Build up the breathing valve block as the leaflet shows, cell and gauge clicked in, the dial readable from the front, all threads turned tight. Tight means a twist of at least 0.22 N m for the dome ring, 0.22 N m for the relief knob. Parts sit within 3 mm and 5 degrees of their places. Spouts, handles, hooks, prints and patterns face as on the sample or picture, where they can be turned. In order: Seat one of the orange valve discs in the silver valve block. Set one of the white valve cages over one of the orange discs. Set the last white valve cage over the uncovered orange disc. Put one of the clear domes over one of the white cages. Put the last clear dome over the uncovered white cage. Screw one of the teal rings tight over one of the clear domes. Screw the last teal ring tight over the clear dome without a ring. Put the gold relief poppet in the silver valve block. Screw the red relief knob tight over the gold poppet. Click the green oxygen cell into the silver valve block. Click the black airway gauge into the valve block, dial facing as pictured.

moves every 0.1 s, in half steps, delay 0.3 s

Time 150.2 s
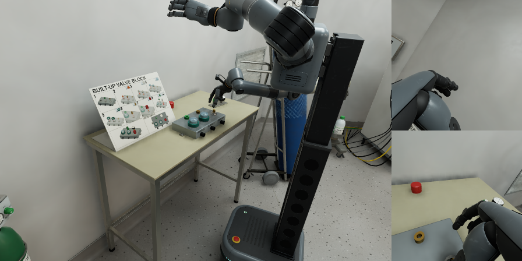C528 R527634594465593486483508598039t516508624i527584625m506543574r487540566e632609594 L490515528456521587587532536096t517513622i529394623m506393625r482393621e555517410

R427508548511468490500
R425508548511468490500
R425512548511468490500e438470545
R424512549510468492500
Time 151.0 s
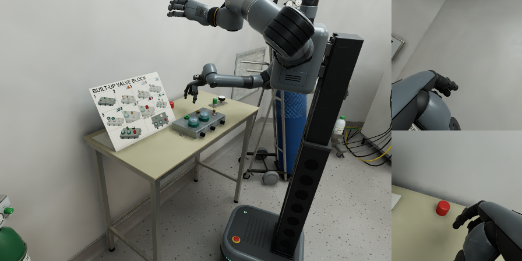C528 R496638613485598489442500582041t516507624i527585625m506544574r487540567e608600611 L490515528456521587587532536096t517513622i529394623m506393625r482393621e555517410

R426520544510470492500
R430524543510472492500
R444530536507482496500
R461532525502490499500
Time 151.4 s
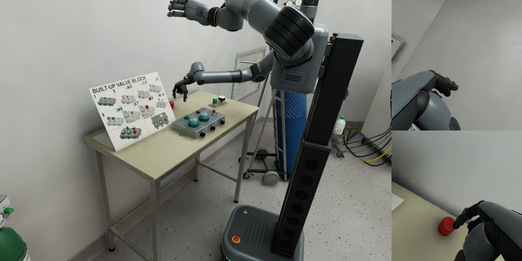C528 R480641624495600495424500565041t516507624i527585625m506544574r487540567e592592615 L490515528456521587587532536096t517513622i529394623m506393625r482393621e555517410

R480528514502496500500
R495522505
hold
R501504502
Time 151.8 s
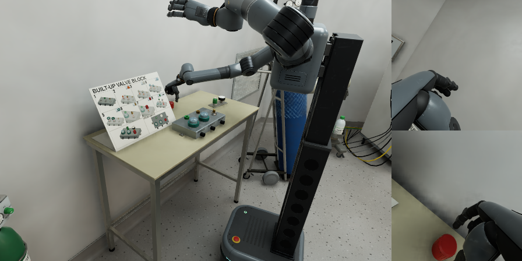C528 R466647632500600499415501553041t516507624i527585625m506544574r487540567e576583610 L489515528456521587587532536096t517513622i529394623m506393625r482393621e555517410

hold
hold
hold
R500500498
